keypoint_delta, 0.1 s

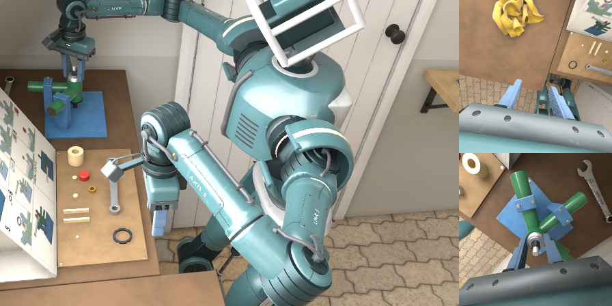R -297 905 1325, 0 100 0, -95 0 32, 33. L -15 747 684, 0 100 0, -24 0 97, 56. Base. Camera 1040, 10 64 76, 99 -16 0

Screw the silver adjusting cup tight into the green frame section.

R502500501463500500536500498 L501499500 B500500500
